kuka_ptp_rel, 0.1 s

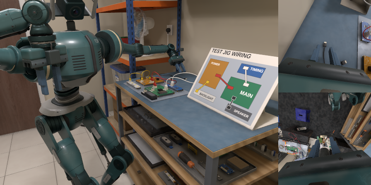R joints 149 75 -121 123 -63 105 -132, 315 -323 243, 0 0 -100, 0 100 0, 33. L joints -33 74 48 36 115 -87 89, 269 749 56, 64 -29 -71, -41 -91 0, 30. Torso joints 334. Base. Camera 858 -648 424, -54 77 -33, 82 57 -4

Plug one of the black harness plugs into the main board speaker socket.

L: PTP_REL {A1 0.53, A2 -0.26, A3 -0.82, A4 0.37, A5 0.09, A6 0.47, A7 0.07}
